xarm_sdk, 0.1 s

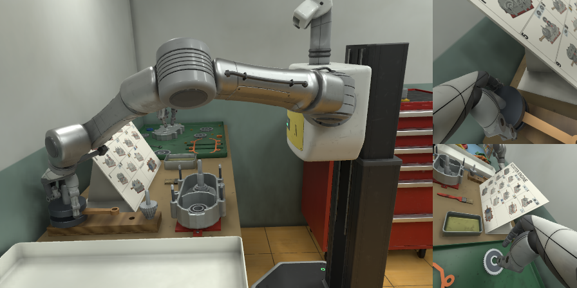R 608 -373 933, 0 0 -100, 62 79 0, 12, tips 15 31 134, 16 71 136, 7 47 80, -11 43 71. L 793 235 848, -2 1 -100, -79 61 2, 83, tips 10 -1 134, 26 -103 137, 6 -98 135, -11 -46 61. Base. Camera 367 969 1243, 2 -96 -30, -100 -1 -4
right.set_servo_cartesian([608.1, -373.4, 933.5, -179.9, -0.2, 141.9])
right.set_gripper_position(96)
right.move_thumb(15.3, 30.9, 134.3)
right.move_index(16.0, 71.0, 135.7)
right.move_middle(6.9, 46.7, 80.2)
right.move_ring(-10.6, 43.3, 71.4)
left.set_servo_cartesian([793.4, 235.4, 848.1, 178.8, -0.3, -127.7])
left.set_gripper_position(680)
left.move_thumb(10.5, -1.2, 134.3)
left.move_index(26.3, -102.6, 136.9)
left.move_middle(6.1, -98.2, 135.4)
left.move_ring(-10.7, -46.0, 60.8)
base.move(0.0, 0.0, 0.0)

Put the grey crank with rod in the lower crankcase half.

right.set_servo_cartesian([606.0, -373.5, 935.1, -180.1, -0.1, 141.9])
right.set_gripper_position(92)
right.move_thumb(15.4, 31.2, 134.4)
right.move_index(15.9, 70.5, 135.6)
right.move_middle(6.8, 46.8, 80.5)
right.move_ring(-10.6, 43.2, 70.8)
left.set_servo_cartesian([793.9, 234.0, 888.8, 179.8, -0.1, -128.7])
left.set_gripper_position(557)
left.move_thumb(18.5, -71.2, 112.3)
left.move_index(23.2, -70.7, 137.8)
left.move_middle(6.0, -65.2, 127.5)
left.move_ring(-10.7, -47.1, 60.2)
base.move(0.2, 0.0, 0.0)
